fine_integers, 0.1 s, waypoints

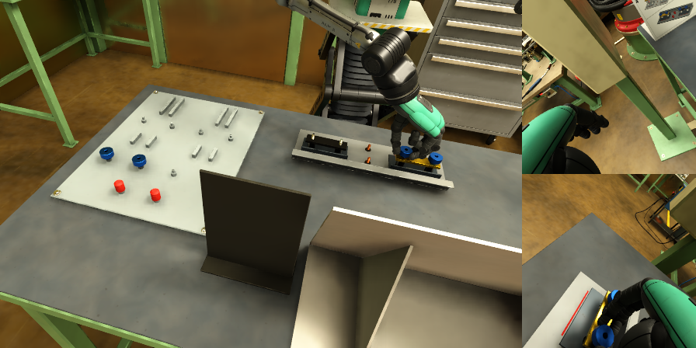R 507 5 42, -1 -1 -100, 13 99 -1, 17, tips 14 30 124, 24 63 125, 6 61 124, -10 40 60, -21 39 54. L 352 481 229, 0 0 -100, -100 0 0, 96, tips 15 12 123, 21 -106 124, 4 -106 125, -13 -107 122, -28 -104 102. Base. Camera 1056 -263 457, -72 -3 -69, -10 99 6
50717,498,4228,-2031,-31296,121,1740,1440,2963,12429,2379,6291,12511,629,6115,12436,-954,4009,5989,-2099,3919,5404,35217,48066,22921,22195,-22215,42,9600,1503,1198,12309,2111,-10565,12424,396,-10619,12530,-1256,-10691,12154,-2815,-10440,10221,0,0,0

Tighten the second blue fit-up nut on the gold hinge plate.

50508,706,4285,-9493,-29959,72,343,1734,4266,12028,2280,5876,12403,596,5763,12310,-952,4108,5743,-2099,4022,5202,35198,48098,22907,22198,-22215,40,9600,1503,1198,12309,2111,-10565,12424,396,-10619,12530,-1256,-10691,12154,-2815,-10440,10221,0,-2,-2
